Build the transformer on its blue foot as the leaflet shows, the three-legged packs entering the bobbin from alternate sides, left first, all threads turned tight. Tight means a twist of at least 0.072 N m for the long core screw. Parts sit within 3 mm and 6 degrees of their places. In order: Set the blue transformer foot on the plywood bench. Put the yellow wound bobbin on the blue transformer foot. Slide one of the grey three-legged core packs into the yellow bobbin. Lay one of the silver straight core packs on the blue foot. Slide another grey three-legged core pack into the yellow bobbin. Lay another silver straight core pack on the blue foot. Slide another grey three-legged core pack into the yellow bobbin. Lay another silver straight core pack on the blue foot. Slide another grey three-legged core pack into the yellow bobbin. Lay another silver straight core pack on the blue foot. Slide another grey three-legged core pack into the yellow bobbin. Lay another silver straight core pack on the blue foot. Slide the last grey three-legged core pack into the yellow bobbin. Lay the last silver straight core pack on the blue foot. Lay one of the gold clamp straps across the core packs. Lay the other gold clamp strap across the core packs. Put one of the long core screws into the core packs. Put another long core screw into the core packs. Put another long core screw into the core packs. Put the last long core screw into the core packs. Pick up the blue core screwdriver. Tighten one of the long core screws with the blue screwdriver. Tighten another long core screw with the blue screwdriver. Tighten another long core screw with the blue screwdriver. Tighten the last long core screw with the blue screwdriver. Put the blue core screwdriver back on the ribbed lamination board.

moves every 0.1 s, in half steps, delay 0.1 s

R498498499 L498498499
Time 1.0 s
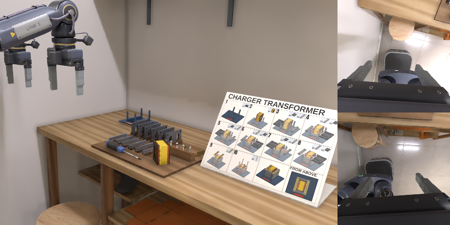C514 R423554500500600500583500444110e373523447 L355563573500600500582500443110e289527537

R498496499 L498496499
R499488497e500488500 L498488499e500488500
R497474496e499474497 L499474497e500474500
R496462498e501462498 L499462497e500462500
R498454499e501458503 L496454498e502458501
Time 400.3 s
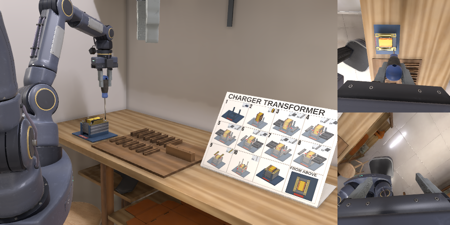C514 R490510404500600500521500402110e417479399 L431570618502600498555500583031e402490548

L498498499501394498500
L498506499500432500500e497498501
L499512497500480500500
L496508498500542500500
L497504496500590500500
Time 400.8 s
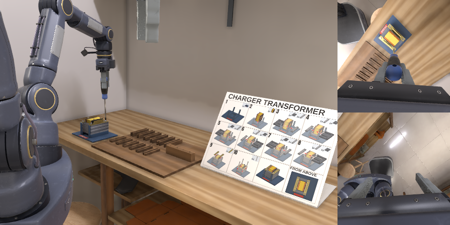C514 R490510404500600500521500402110e417479399 L431571618503600500520500598031e402490548

L497502496500612500500
L497502496500614500500
L497502496500616500500
L496502498500614500500
L496502498500616500500
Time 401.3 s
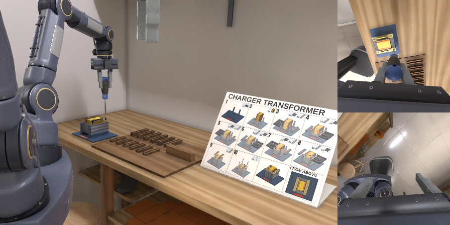C514 R490510404500600500521500402110e417479399 L431571617501600498594500534031e401491549

L496502498500616500500
L496502498500618500500
L496502498500614500500
L498502499500614500500
L498502499500614500500
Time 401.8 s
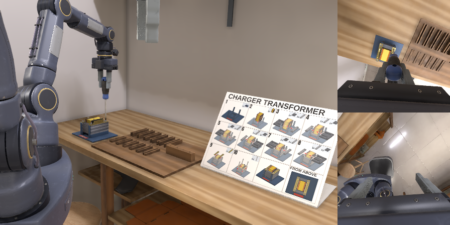C514 R490510404500600500521500402110e417479399 L430571618498600498577500436031e400491550

L498502499500618500500
L498502499500616500500
L498502499500616500500
L498502499500614500500
L500502500500618500500
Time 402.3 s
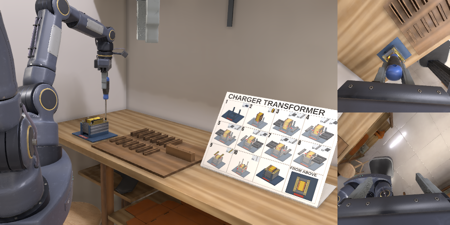C514 R490510404500600500521500402110e417479399 L430571618497600501484501401031e398491550

L500502500500616500500
L500502500500616500500
L501502498500614500500
L501502498500606500500
L501502498500588500500
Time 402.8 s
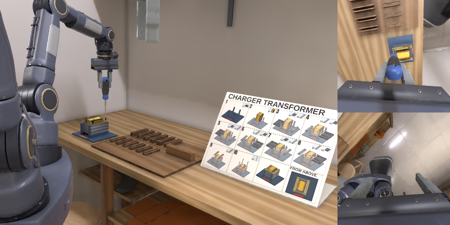C514 R490510404500600500521500402110e417479399 L430571618499600503408500460031e397490549

L499502497498554499500
hold
L499502497
hold
L499500497
L499494497500500500500
L499486497500496500500
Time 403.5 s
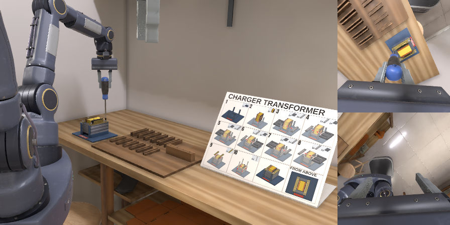C514 R490510404500600500521500402110e417479399 L430571619500600503402500482031e396490549

L499476497498490499500
L497470496498478499500
L497476496500444500500
L496480498502410501500
L497488496499394502500e499502502
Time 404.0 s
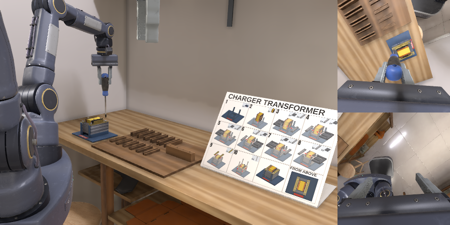C514 R490510404500600500521500402110e417479399 L430566618499600503412500453031e397490548

L496494495500390500500
L492498494500388500500
L494498490500388500500
L493498487500390500500
L490498485500388500500
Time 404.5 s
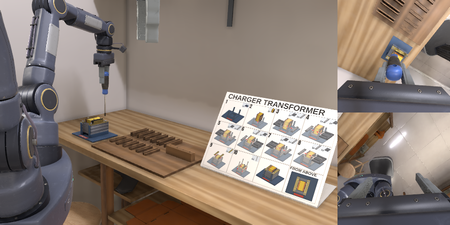C514 R490510404500600500521500402110e417479399 L429565617497600500492500400031e397490548

L486498484500388500500
L487498482500388500500
L487498482500388500500
L485498481500388500500
L484498480500388500500
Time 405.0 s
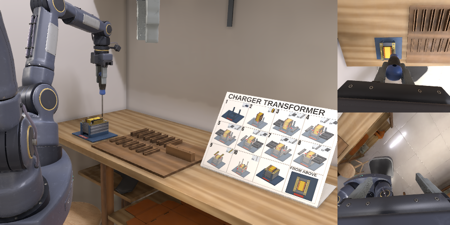C514 R490510404500600500521500402110e417479399 L426566613498600498581500441031e396488545

L484496480500390500500
L484496480500390500500
L485498481500390500500
L485498481501388498500
L484498483501390498500
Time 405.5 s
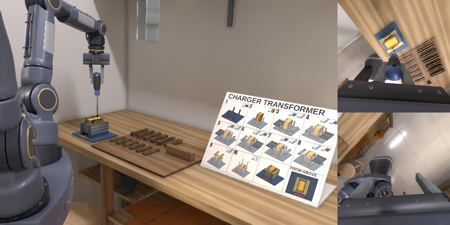C514 R490510404500600500521500402110e417479399 L422565608501600497593501537031e393486540

L484498483500390500500
L486498484500392500500
L487500486500390500500
L489502487500388500500
L490504490500390500500
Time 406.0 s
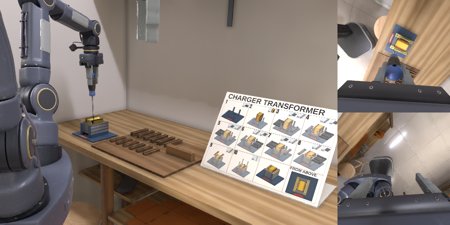C514 R490510404500600500521500402110e417479399 L419566605503600499517500599031e390484535

L490500493500390500500
L492498494500392500500
L495498497500396500500
L496498498500436500500
hold
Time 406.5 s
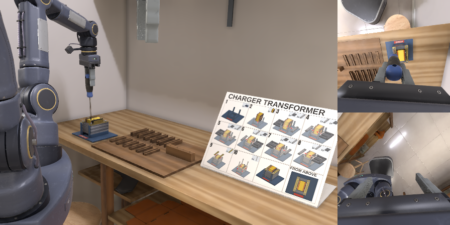C514 R490510404500600500521500402110e417479399 L417566603502600502430500571031e388483533

L499498497500496500500
hold
hold
L498502499502498501500
L498508499503496499500
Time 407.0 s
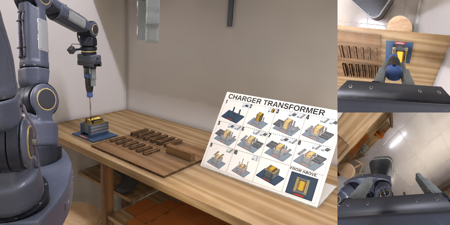C514 R490510404500600500521500402110e417479399 L417567603502600502426500567031e388483533

L498510499501496498500
L498510499500496500500
L498514499
L498514499500506500500
L499510497500548500500
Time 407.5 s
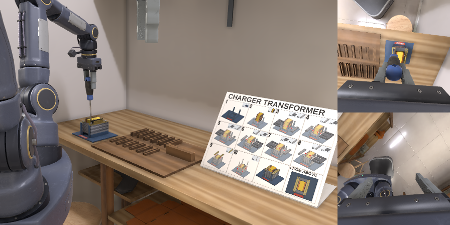C514 R490510404500600500521500402110e417479399 L417570604502600502425500567031e389484534

L500504496500592500500
L499502497500614500500
L499502497500620500500
L499502497500620500500
L500502496500622500500
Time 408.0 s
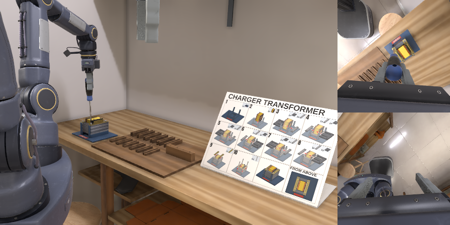C514 R490510404500600500521500402110e417479399 L417570603503600500511500599031e390484535

L497502496500622500500
L497502496500620500500
L497502496500622500500
L497502496500620500500
L498502499500620500500
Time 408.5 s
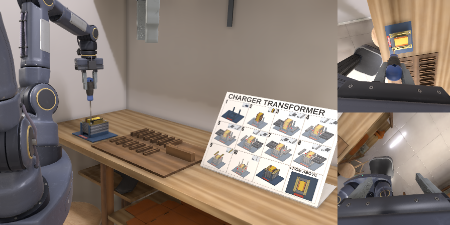C514 R490510404500600500521500402110e417479399 L417570603501600498593499536031e390484535

L498502499499622502500
L498502499499618502500
L496502498500620500500
L496502498498622499500
L498502499500620500500
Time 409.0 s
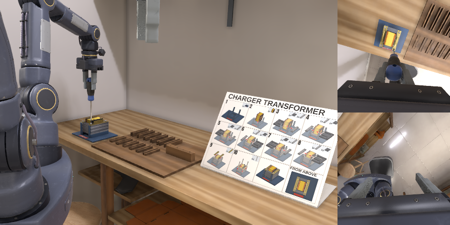C514 R490510404500600500521500402110e417479399 L417570603498600498574500433031e391484536

L498502499500620500500
L498502499500618500500
L498502499499618502500
L500502500499620502500
L498502499499622502500
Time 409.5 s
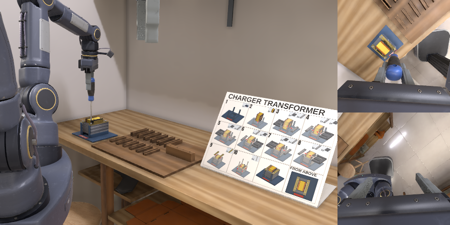C514 R490510404500600500521500402110e417479399 L417570603497600501476500403031e390484535

L498502499498622499500
L498502499498618499500
L500502500499622502500
L501502498499622502500
L501502498500612500500
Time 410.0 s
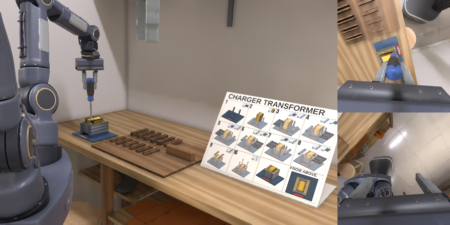C514 R490510404500600500521500402110e417479399 L417570604499600503403500477031e389484534

L499502497500570500500
L499502497500526500500
hold
hold
L498494499500490500500
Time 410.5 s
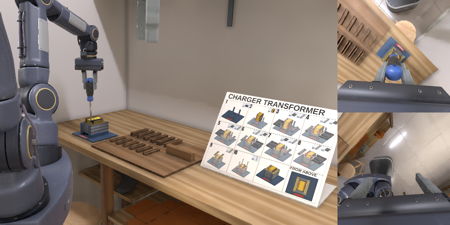C514 R490510404500600500521500402110e417479399 L417570604500600504400500508031e389484534

L498488499500472500500
L498488499500438500500
L496492498500404500500
L497498496498386499500
L497498496498386499500
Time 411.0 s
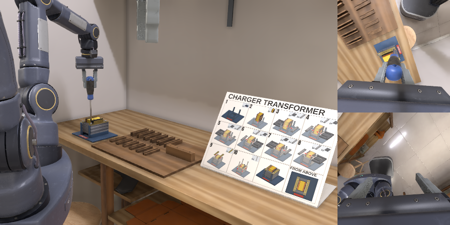C514 R490510404500600500521500402110e417479399 L417569603498600503415500448031e389484534

L496498498499384502500
L496498498499386502500
L497498496500384500500
L500498496500382500500
L500498496500382500500
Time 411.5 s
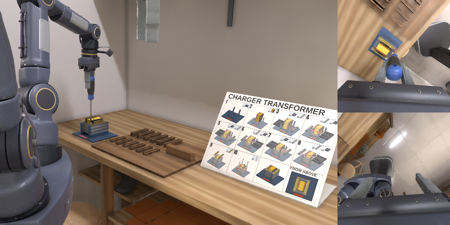C514 R490510404500600500521500402110e417479399 L416569603497600499504500400031e390484535

L500500496500382500500
L499498497500384500500
L499498497500382500500
L499498497500382500500
L501498498500386500500
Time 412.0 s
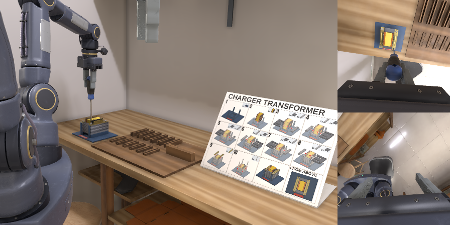C514 R490510404500600500521500402110e417479399 L417569603498600497590500455031e391484536

L501498498500384500500
L501498498500384500500
L501498498500384500500
L501498498500384500500
L500498500500382500500
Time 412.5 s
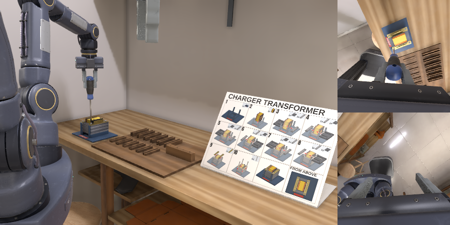C514 R490510404500600500521500402110e417479399 L417569603502600497582500557031e390484535

L500498500502384501500
L500498500502386501500
L500498500501390498500
L498506499501432498500
L496512498500482500500
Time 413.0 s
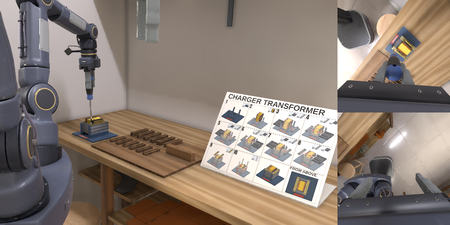C514 R490510404500600500521500402110e417479399 L418570603504600500504500600031e389484534

L498510499500544500500
L499504497500592500500
L498502495500616500500
L497502496500618500500
L497502496500622500500
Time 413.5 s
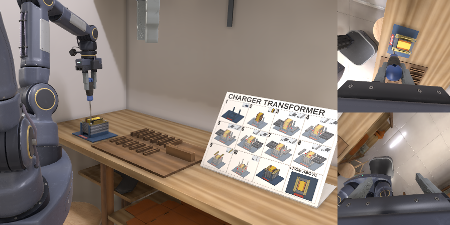C514 R490510404500600500521500402110e417479399 L417570603503600498570500571031e390484535

L497502496500622500500
L497502496500622500500
L498502499500620500500
L498502499499622502500
L498502499499622502500
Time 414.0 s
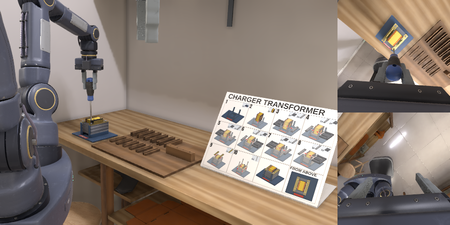C514 R490510404500600500521500402110e417479399 L417571603499600497596500471031e391484536

L496502498500622500500
L496502498498620499500
L498502499500620500500
L498502499499620502500
L500502500499624502500
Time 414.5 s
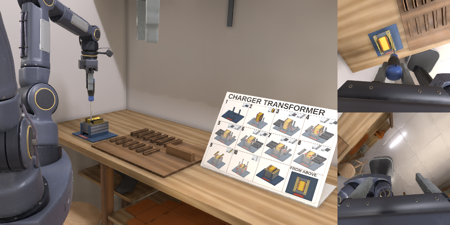C514 R490510404500600500521500402110e417479399 L416571603497600500518501402031e390484536

L498502499500622500500
L498502499498622499500
L500502500498622499500
L500502500499620502500
L501502498500622500500
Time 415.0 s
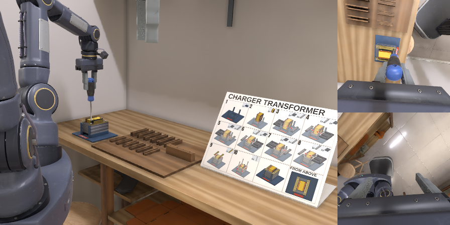C514 R490510404500600500521500402110e417479399 L417571604498600503421500438031e389484535

L501502498500620500500
L501502498500614500500
L501502498500574500500
L499502497500530500500
hold
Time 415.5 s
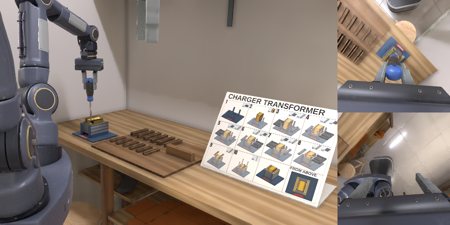C514 R490510404500600500521500402110e417479399 L417571604500600504400500508031e389484534

hold
L498494499499490502500
L498488499499474502500
L496488498500438500500
L496494498500404500500
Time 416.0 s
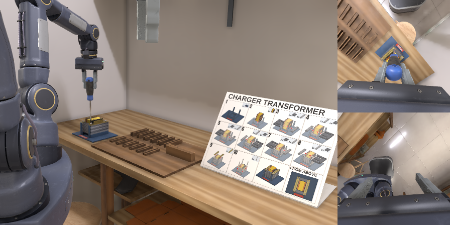C514 R490510404500600500521500402110e417479399 L417569604499600504401500486031e389484534

L497498496500388500500
L497498496500386500500
L497498496500384500500
L496498498500384500500
L499498497500382500500
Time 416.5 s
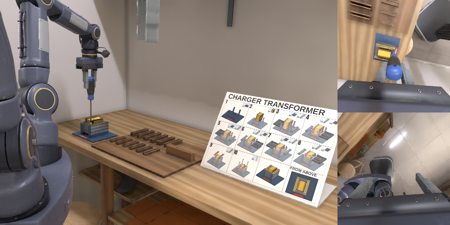C514 R490510404500600500521500402110e417479399 L416569603496600501462500407031e390484535

L499498497500382500500
L499498497500384500500
L497498496500382500500
L500498496500382500500
L500498496501382498500
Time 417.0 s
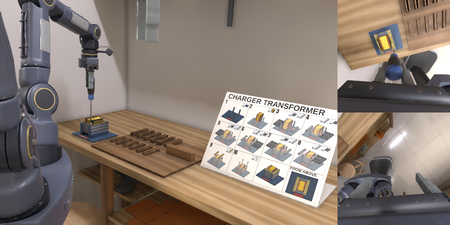C514 R490510404500600500521500402110e417479399 L417569603497600497563500422031e391484536

L502498496501384498500
L499498497500382500500
L501498498500384500500
L501498498500382500500
L501498498500382500500
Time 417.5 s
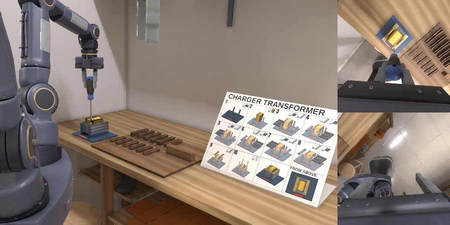C514 R490510404500600500521500402110e417479399 L417569603501600497599500517031e390484536

L500498500500382500500
L500498500501386498500
L500498500501384498500
L500498500500382500500
L500500500500390500500
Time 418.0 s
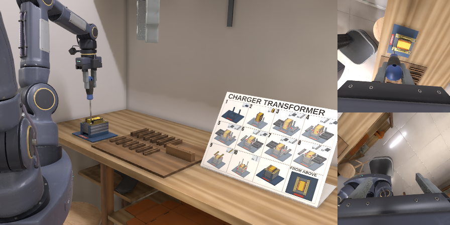C514 R490510404500600500521500402110e417479399 L417569603503600499531500595031e390484535

L498506499500434500500
L498510499500482500500
L499508497500544500500
L497504496500592500500
L497502496500614500500
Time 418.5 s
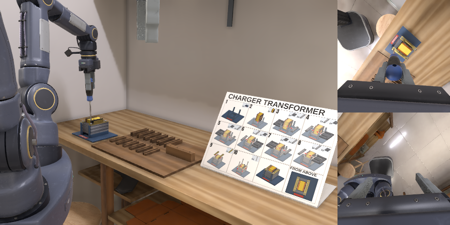C514 R490510404500600500521500402110e417479399 L417571603503600499536500593031e390484535

L497502496500618500500
L497502496500622500500
L497502496500618500500
L496502498500618500500
L496502498500620500500
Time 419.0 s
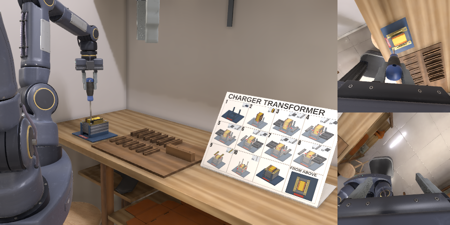C514 R490510404500600500521500402110e417479399 L417571603501600497599500513031e391484536

L498502499500620500500
L498502499500624500500
L498502499500622500500
L498502499500620500500
L498502499500620500500
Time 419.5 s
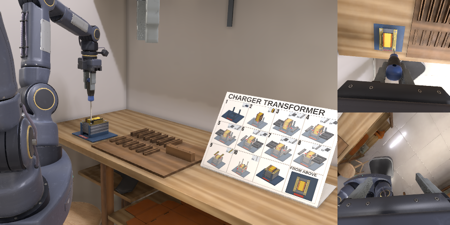C514 R490510404500600500521500402110e417479399 L416571603497600498557500418031e391484536

L498502499500618500500
L500502500500622500500
L500502500499622502500
L500502500499622502500
L500502500500622500500
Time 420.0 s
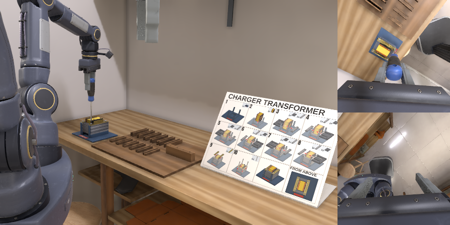C514 R490510404500600500521500402110e417479399 L417571603497600502455500411031e390484535

L498502499498622499500
L500502500500618500500
L501502498500622500500
L501502498500612500500
L499502497500572500500
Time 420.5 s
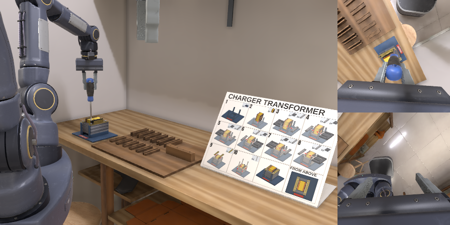C514 R490510404500600500521500402110e417479399 L417571604500600504400500497031e389484534

L499502497500528500500
hold
hold
L498494499497490501500
L498488499498472499500
